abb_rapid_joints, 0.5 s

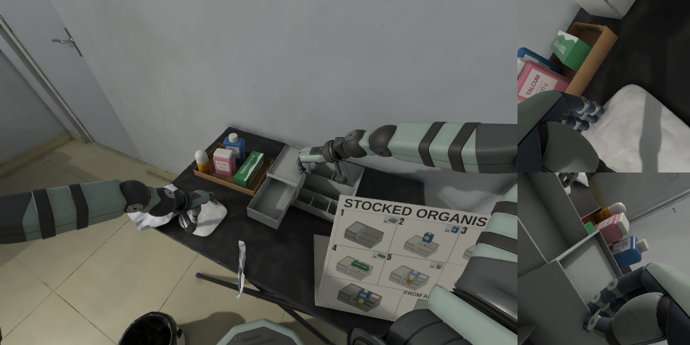R joints 142 47 18 103 8 -17 -86, 546 -258 860, 21 -2 -98, 59 80 11, 0, tips 13 33 104, 20 43 104, 5 42 104, -8 36 47. L joints 111 34 53 108 28 10 -64, 516 87 763, 3 2 -100, -73 68 -1, 81, tips 13 10 103, 18 -89 104, 4 -89 105, -10 -90 102. Torso joints 596. Base. Head -12 46. Camera 132 -17 1330, 67 -14 -73, -20 -98 0
T_ROB_R: MoveAbsJ [141.6,47.4,18.3,103.4,8.1,-16.8,-86.4], vmax, fine, tool0;
T_ROB_R: g_MoveTo 0.0;
T_ROB_R: Set_thumb [12.8,33.3,104.0];
T_ROB_R: Set_index [20.1,42.9,104.3];
T_ROB_R: Set_middle [4.7,42.1,104.4];
T_ROB_R: Set_ring [-8.4,36.1,46.7];
T_ROB_L: MoveAbsJ [110.5,34.3,52.6,107.8,28.2,10.4,-64.0], vmax, fine, tool0;
T_ROB_L: g_MoveTo 80.6;
T_ROB_L: Set_thumb [12.8,10.0,103.4];
T_ROB_L: Set_index [17.9,-88.8,104.3];
T_ROB_L: Set_middle [3.6,-89.4,105.0];
T_ROB_L: Set_ring [-10.2,-89.7,102.5];
Set_torso [595.9];
Set_base [0.0,0.0,0.0];
Set_head [-11.8,46.4];

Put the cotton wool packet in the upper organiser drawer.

T_ROB_R: MoveAbsJ [140.8,47.2,18.3,103.1,8.1,-16.7,-86.5], vmax, fine, tool0;
T_ROB_R: Set_thumb [18.3,61.9,88.2];
T_ROB_R: Set_index [18.1,35.9,101.3];
T_ROB_R: Set_middle [3.8,25.2,92.5];
T_ROB_R: Set_ring [-8.3,35.7,47.1];
T_ROB_L: MoveAbsJ [108.9,33.9,51.9,107.0,26.7,11.3,-65.0], vmax, fine, tool0;
T_ROB_L: g_MoveTo 70.4;
T_ROB_L: Set_thumb [13.0,7.1,104.0];
T_ROB_L: Set_index [17.8,-81.8,105.2];
T_ROB_L: Set_middle [3.4,-83.5,104.8];
T_ROB_L: Set_ring [-10.2,-85.7,102.5];
Set_head [-11.6,46.4];
